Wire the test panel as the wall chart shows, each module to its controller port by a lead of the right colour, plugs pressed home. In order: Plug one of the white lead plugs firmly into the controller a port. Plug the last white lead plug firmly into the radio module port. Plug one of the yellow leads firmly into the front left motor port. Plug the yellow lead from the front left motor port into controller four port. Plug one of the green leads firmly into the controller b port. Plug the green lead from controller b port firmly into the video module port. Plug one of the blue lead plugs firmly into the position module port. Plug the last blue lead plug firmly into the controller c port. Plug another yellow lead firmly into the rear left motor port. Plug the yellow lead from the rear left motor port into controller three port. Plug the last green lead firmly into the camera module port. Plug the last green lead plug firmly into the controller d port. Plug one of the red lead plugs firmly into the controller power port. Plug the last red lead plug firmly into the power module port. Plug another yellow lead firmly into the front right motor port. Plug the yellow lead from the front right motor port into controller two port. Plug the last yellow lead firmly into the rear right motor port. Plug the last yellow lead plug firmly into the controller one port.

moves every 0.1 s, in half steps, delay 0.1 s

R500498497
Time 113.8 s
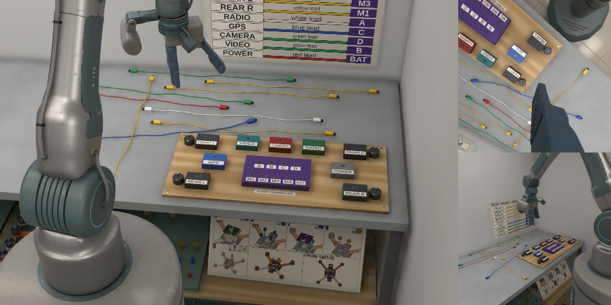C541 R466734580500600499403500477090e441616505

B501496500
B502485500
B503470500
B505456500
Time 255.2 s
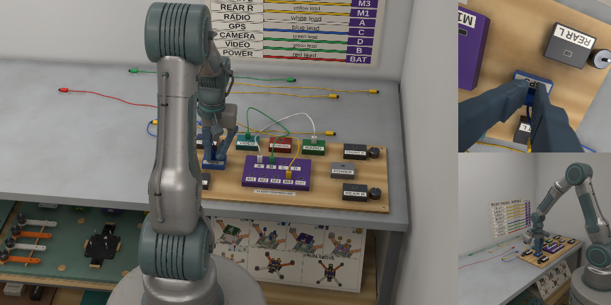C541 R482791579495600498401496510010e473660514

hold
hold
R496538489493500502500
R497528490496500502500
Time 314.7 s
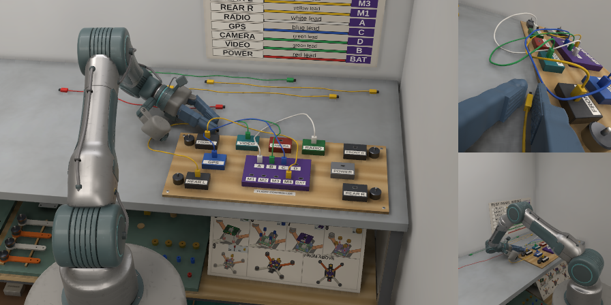C541 R485794613584535459457497410007e427706572

hold
hold
hold
R482494507
R461480515502500501500
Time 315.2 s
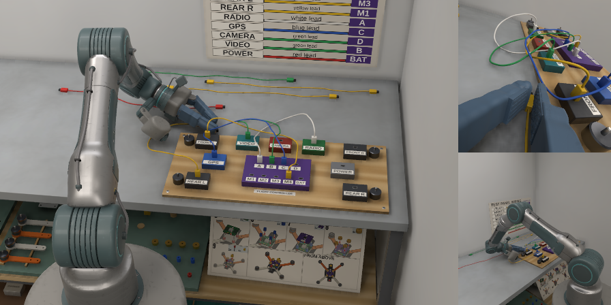C541 R485794613584535459457497410006e427706572

R437460523504498505500
R426446519506496512500
R429424501510498520500
R439406481511500526500
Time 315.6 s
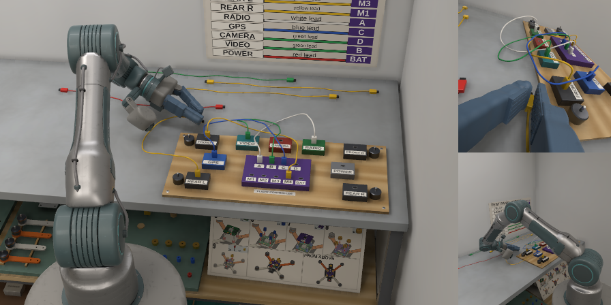C541 R473788618583540461459497409006e421701570

R448396466511504528500
R456396459512508527500
R471400448514514528500
R488404436515520529500
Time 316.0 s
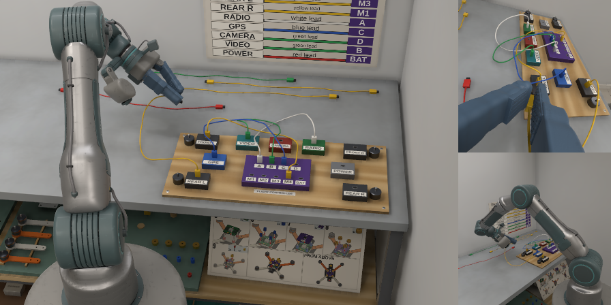C541 R462767612573558464458498409006e419682554

R501410426516526532500
R509416422517530530500
R517424425518534529500
R522434428521538526500
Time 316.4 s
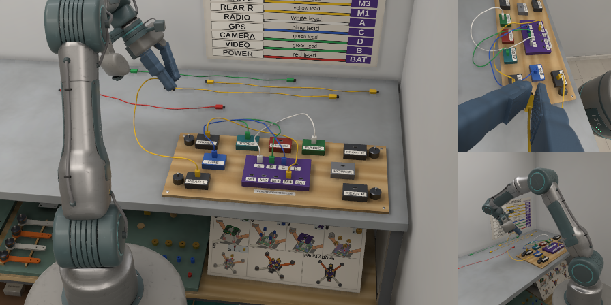C541 R461749598552577462444498417006e425666533

R529452439520542520500
R535470451518548516500
R539484462516550512500
R541492466514550508500
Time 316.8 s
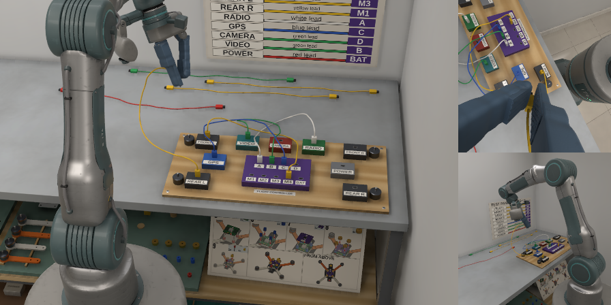C541 R467738585527589463421498438006e431660518

R543496467515552506500
R543498470516552505500
R543498470516550502500
R542498471514550501500
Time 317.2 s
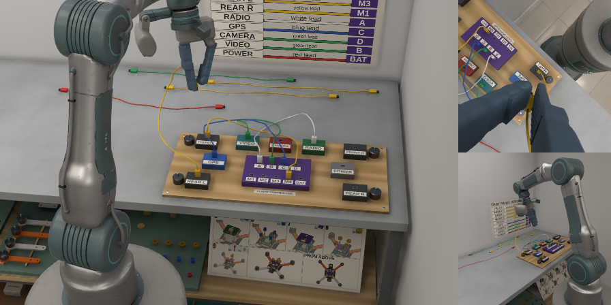C541 R476738579507594467404498473006e436658513

R543500473516552499500
R543502473516552499500
R542506474517552498500
R541510479515552496500
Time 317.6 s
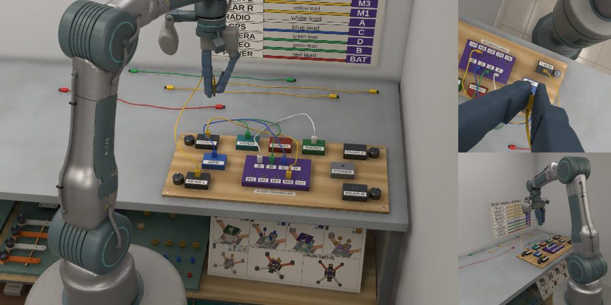C541 R485738573496597477401498511006e440657508

R539516482514552495500
R539522485512552494500
R538526483512552494500
R536526485512552494500
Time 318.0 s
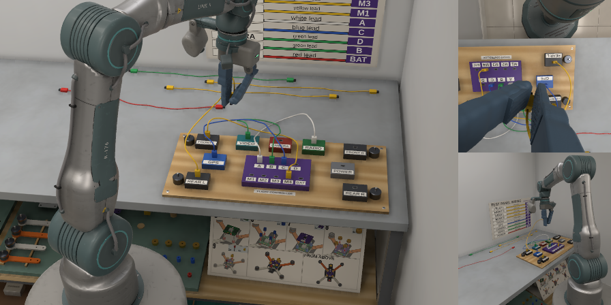C541 R494742569492599490413498548006e441657504

R538528486510552493500
R537530488509552492500
R537532488509552492500
R538530486510552490500
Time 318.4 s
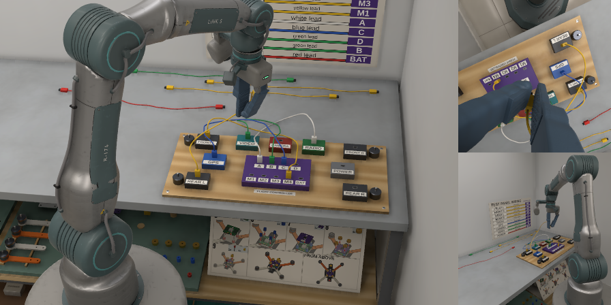C541 R503749567494600500438496578006e443656502

R538532486508552489500
R536536485506552489500
R536548485503552490500
R536560485503550490500
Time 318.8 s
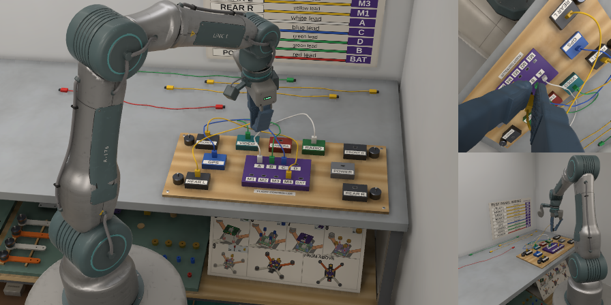C541 R511757564503600507473494596006e444657501

R531578486502544494500
R525590487502534497500
R516588492501522498500
R507574500498512499500
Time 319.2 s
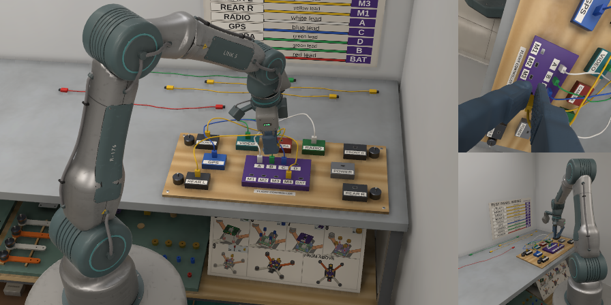C541 R518774562509599506505494600006e451659506

R502556504
R499540504
R499520502
R498504499
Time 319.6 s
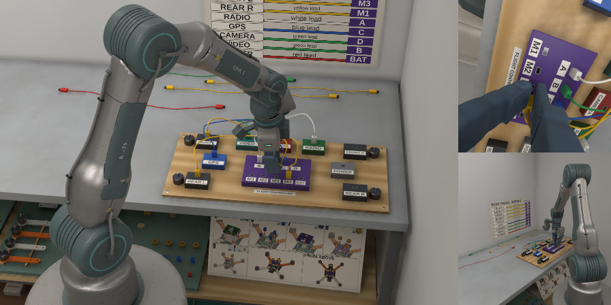C541 R519787563509599504510495599006e457663512

hold
hold
R497502500
R498506503
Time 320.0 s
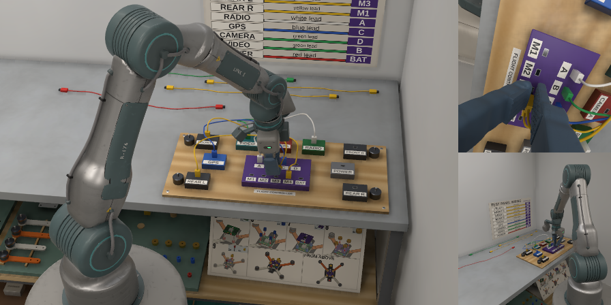C541 R519788563510599505510494599006e458663512

R498508503
R498506499
R497504498
R498502499
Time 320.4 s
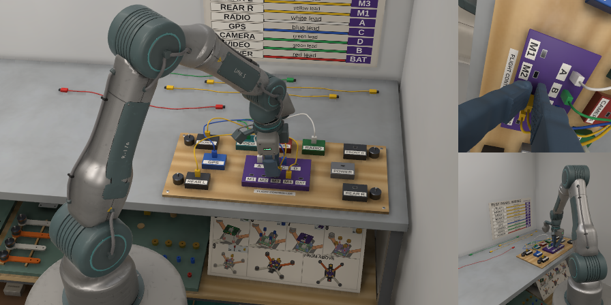C541 R519790563510599504510495599006e459664513

R498500499502500501500
hold
R500500497
hold
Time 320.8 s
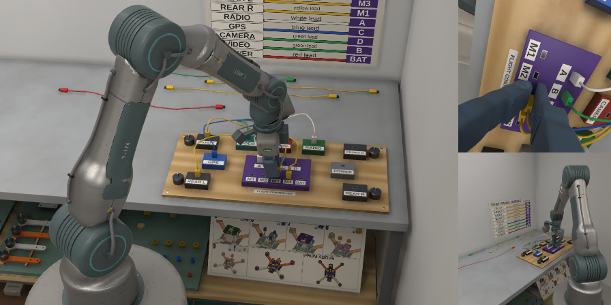C541 R519790563509599505510494599006e459664513

hold
R499500494496500505500
R500500493494498508500
R500500493495498506500
R499500494
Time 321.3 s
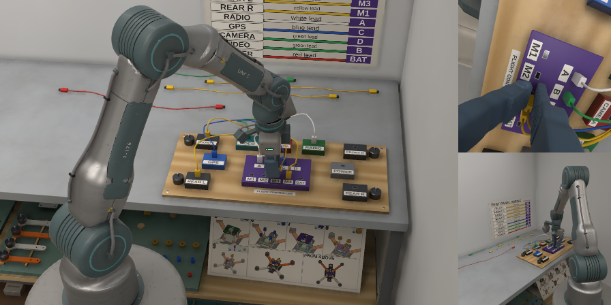C541 R519791563505600502509497600006e460665514

hold
R498500493
hold
R498500493
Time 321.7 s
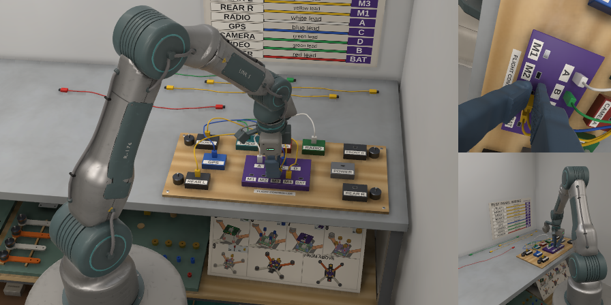C541 R519791563505600503509497600006e460665514

hold
R499500494
R501502496
R501504496
R501506496
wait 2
R500500500
R498494503500500497500
